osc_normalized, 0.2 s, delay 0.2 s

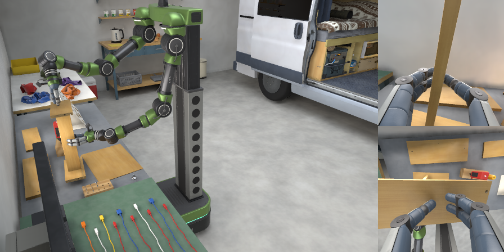R 721 28 443, 0 -5 -100, 3 -100 5, 18, tips 0 -18 145, 12 17 147, -12 17 146. L 704 97 225, 100 3 0, 3 -100 0, 8, tips 0 10 143, 12 -14 146, -12 -15 147. Base. Camera 826 1773 1045, -43 -79 -43, -88 48 -1

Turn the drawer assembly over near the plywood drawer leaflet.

[-0.003, 0.000, 0.002, 0.000, 0.000, 0.000, 0.72, 0.000, 0.000, 0.000, 0.000, 0.000, 0.000, 0.000, 0.000, 0.000, -0.254, 0.094, 0.040, 0.000, -0.006, 0.023, 1.00, 0.000, 0.000, 0.000, 0.000, 0.000, 0.000, 0.000, 0.000, 0.000, 0.000, 0.000, 0.000]
